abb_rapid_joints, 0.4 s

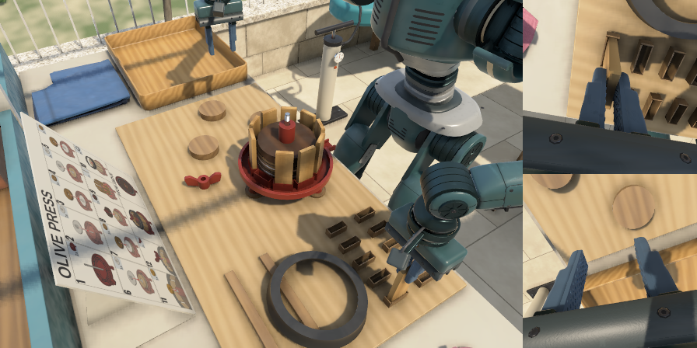R joints 112 73 -109 116 -83 89 -37, 390 -331 222, 0 0 -100, 98 -18 0, 47. L joints 103 74 -120 112 -93 73 37, 389 363 111, -1 1 -100, -2 -100 -1, 9. Torso joints 423. Base. Camera 768 524 694, -35 -61 -71, -86 51 -1
T_ROB_R: MoveAbsJ [112.3,72.6,-109.4,116.2,-83.3,88.6,-37.5], vmax, fine, tool0;
T_ROB_R: g_MoveTo 47.1;
T_ROB_L: MoveAbsJ [103.4,73.7,-120.5,112.2,-93.4,72.9,37.0], vmax, fine, tool0;
T_ROB_L: g_MoveTo 9.1;
Set_torso [422.6];
Set_base [0.0,0.0,0.0];

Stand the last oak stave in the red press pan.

T_ROB_R: MoveAbsJ [112.3,72.6,-109.5,116.2,-83.3,88.6,-37.5], vmax, fine, tool0;
T_ROB_L: MoveAbsJ [105.3,73.8,-118.9,113.3,-92.0,75.8,35.2], vmax, fine, tool0;
T_ROB_L: g_MoveTo 0.0;
Set_base [-0.2,-0.1,0.0];
